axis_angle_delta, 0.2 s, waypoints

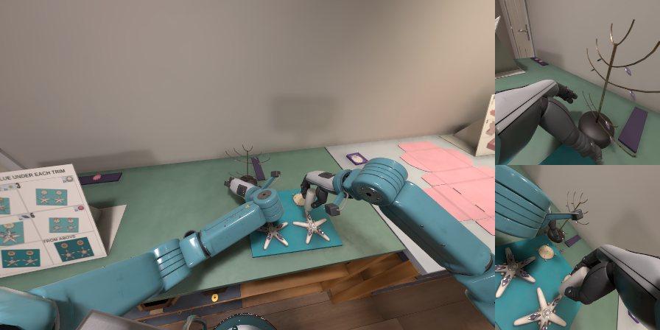R 477 -125 140, 0 0 -100, 87 50 0, 21, tips 16 28 124, 21 64 126, 4 63 125. L 564 98 63, 71 -3 -71, -9 -99 -5, 96, tips 15 12 123, 21 -106 124, 4 -106 125. Base. Head 10 44. Camera 155 14 571, 71 13 -70, 18 -98 0

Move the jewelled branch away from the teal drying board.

right position: 0.0 0.0 0.0; gripper: 0.6; thumb: 0.0 0.8 -0.2; index: 0.0 -0.6 -0.1; middle: 0.0 -0.2 -0.1
left position: 0.8 0.0 -0.9; rotation: -0.99 -0.15 0.05 0.2; thumb: 0.0 0.0 0.0; index: 0.0 0.0 0.1; middle: 0.0 0.0 0.0
base: 0.0 0.0 0.0
